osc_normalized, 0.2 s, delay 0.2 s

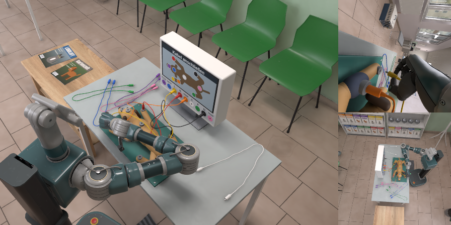R 429 103 89, 74 35 -57, -45 89 -4, 3, tips 19 34 106, 18 57 108, 7 45 63, -10 43 56, -22 42 51. Base. Camera -258 -639 1209, 58 34 -74, 51 -86 0

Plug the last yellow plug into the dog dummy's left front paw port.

[0.000, 0.003, -0.028, 0.004, -0.086, -0.014, 1.00, 0.005, 0.007, -0.001, 0.000, 0.000, 0.000, 0.000, 0.000, 0.000, 0.000, 0.000, 0.000, 0.000, 0.000, 0.000, 0.000, 0.000, 0.000]
